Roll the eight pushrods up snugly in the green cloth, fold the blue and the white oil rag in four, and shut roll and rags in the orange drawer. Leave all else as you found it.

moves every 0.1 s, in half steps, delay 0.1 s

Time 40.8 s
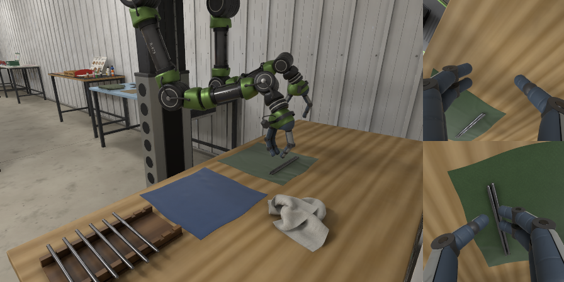C520 R554589463500600500440500580013t500485646i512515647m488514646e463548506 L593577546500600500599500486060t500539646i512462647m488462647e510552597

R410478406499546502500
R409482407499548502500
R409482407498548499500
R409484407497548500500
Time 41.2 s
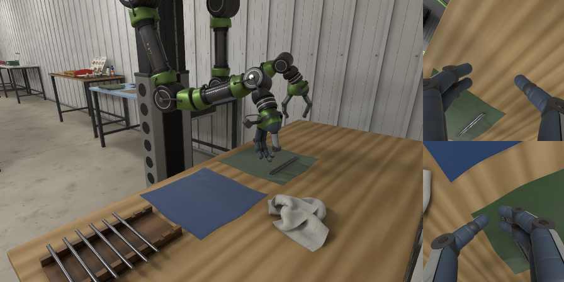C520 R541586448500600500462500593013t500485646i512515647m488514646e459549504 L593577546500600500599500486060t500539646i512462647m488462647e510552597

R408484409499548502500
R405488410499546502500
R403490413499544502500
R398496416496542502500
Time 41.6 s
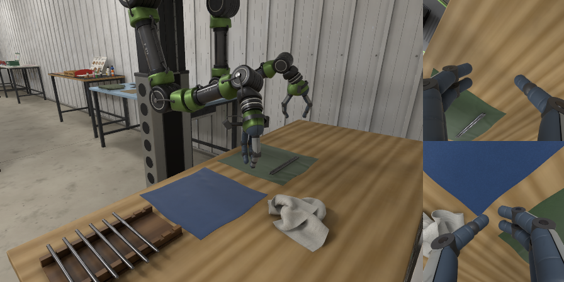C520 R526584433500600500488500599013t500485646i512515647m488514646e457549501 L593577546500600500599500486060t500539646i512462647m488462647e510552597

R394502421496542502500
R391506426496540502500
R388508426494540501500
R388508426493538502500
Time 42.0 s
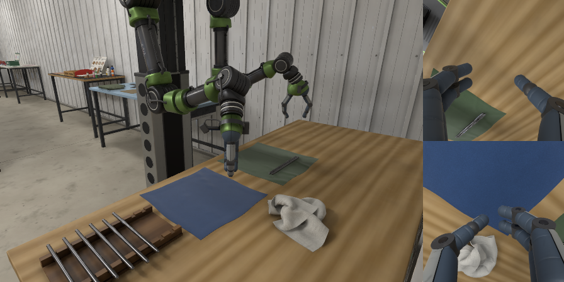C520 R510584419500600499512501599013t500485646i512515647m488514646e454549498 L593577546500600500599500486060t500539646i512462647m488462647e510552597

R388510426495538504500
R388510426495538504500
R389510428496538502500
R389508428494538501500
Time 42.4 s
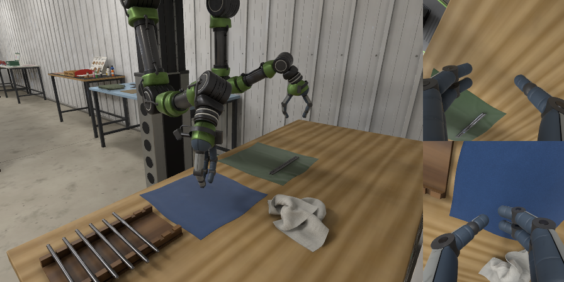C520 R492585407498600496532504595013t500485646i512515647m488514646e451549495 L593577546500600500599500486060t500539646i512462647m488462647e510552597

R391508426493538502500
R392510427495538504500
R394512428495536504500
R402518434496532502500
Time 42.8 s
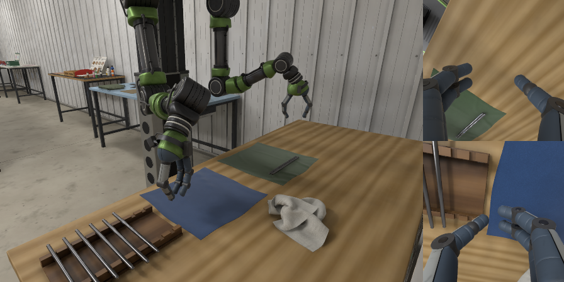C520 R476587396497600495549506587013t500485646i512515647m488514646e449548490 L593577546500600500599500486060t500539646i512462647m488462647e510552597

R413526440496528502500
R428532449496520502500
R441534459496516502500
R457528471496510502500
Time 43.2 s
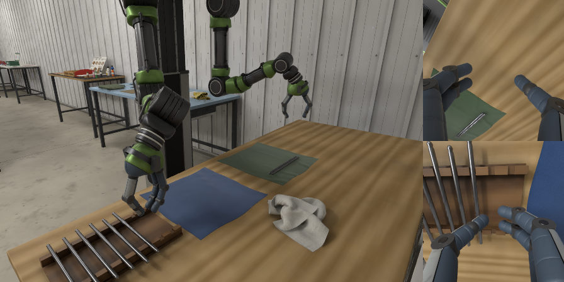C520 R459591384495600494565508576013t500485646i512515647m488514646e447546483 L593577546500600500599500486060t500539646i512462647m488462647e510552597

R472522481
R484512491
R494504495499502502500
hold
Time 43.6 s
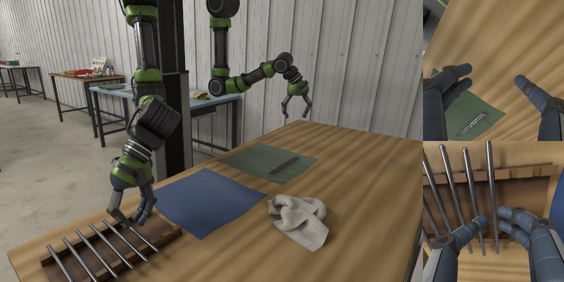C520 R454595380493600493568510573013t500485646i512515647m488514646e446545481 L593577546500600500599500486060t500539646i512462647m488462647e510552597

hold
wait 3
R500498503
R502498504
hold
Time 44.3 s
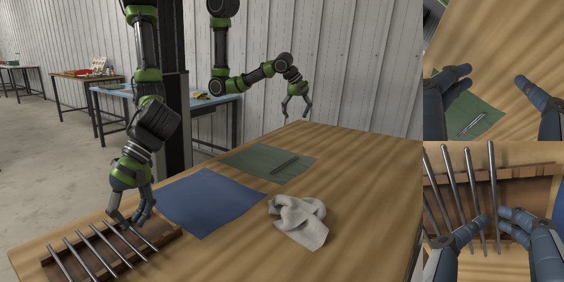C520 R454596380493599492569510572013t500485646i512515647m488514646e446545480 L593577546500600500599500486060t500539646i512462647m488462647e510552597

hold
hold
R498502503
R498508503
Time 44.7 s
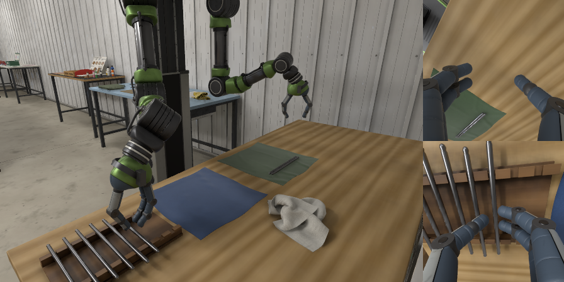C520 R454596380493599492569510572013t500485646i512515647m488514646e447545480 L593577546500600500599500486060t500539646i512462647m488462647e510552597

R498516503
R498522503
R499522504
R499518504
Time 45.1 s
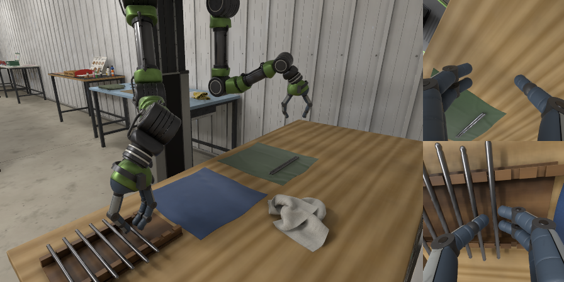C520 R454598380493599492568510572013t500485646i512515647m488514646e446545480 L593577546500600500599500486060t500539646i512462647m488462647e510552597

R500510503
R499504502
hold
hold
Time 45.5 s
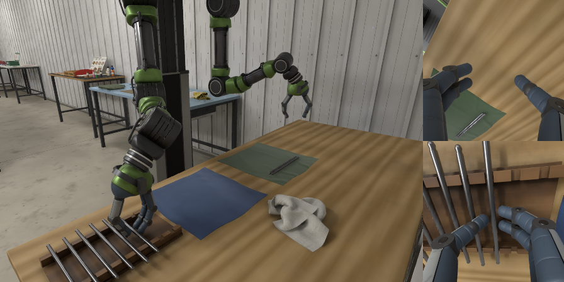C520 R454600380493599492569510572013t500485646i512515647m488514646e446545481 L593577546500600500599500486060t500539646i512462647m488462647e510552597

Rt500505500i500496500m500496500
Rt500506500i500495500
Ri500495500m500496500
Rt500506500i500495500m500495500
Rt500504498i500498499m500498499
Rt500508496i500494497m500495498
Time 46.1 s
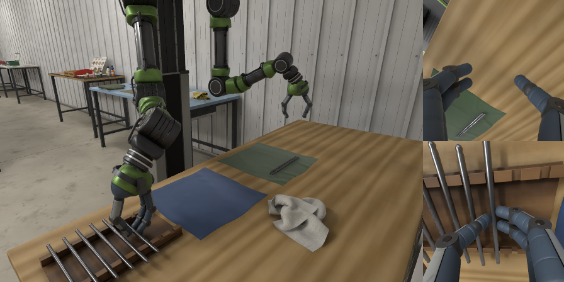C520 R454600380493599492569510572005t500489646i512511647m488511647e446545481 L593577546500600500599500486060t500539646i512462647m488462647e510552597

Rt500512493i500491495m500491495
Rt500513494i500490496m500490496
Ri500490496m500490496
hold
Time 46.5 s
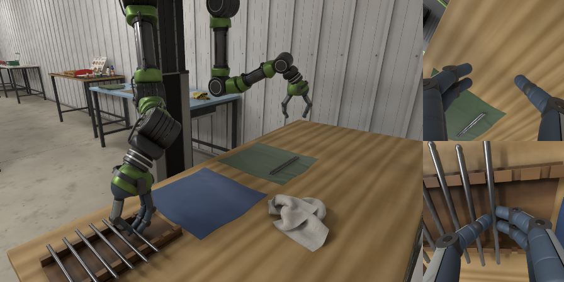C520 R454601380493599492569510572003t500491645i512511646m488511646e446545481 L593577546500600500599500486060t500539646i512462647m488462647e510552597

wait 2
R500494503
R500490503
R502478504
R505468506500498500500
